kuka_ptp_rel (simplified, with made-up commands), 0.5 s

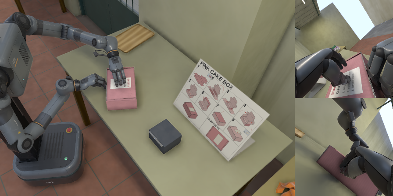R joints 4 24 -59 112 -63 -52 81, 484 30 51, 69 14 -71, 69 14 71, 0, tips 16 42 123, 24 53 124, 6 51 123, -13 51 121. L joints 38 39 -35 106 85 -52 -32, 569 -18 109, 11 -41 -91, -21 88 -42, 31, tips 16 -21 124, 25 -68 124, 6 -68 124, -14 -68 121. Torso joints 580. Base. Camera 637 -958 1107, 6 63 -77, 99 -10 0

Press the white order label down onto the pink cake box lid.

L: PTP_REL {A1 -3.28, A2 2.09, A3 -0.12, A4 5.98, A5 -2.47, A6 1.03, A7 3.13}
L: GRIP(30.5)
L: SET_thumb({thumb_x 0.1, thumb_y -4.1, thumb_z 0.5})
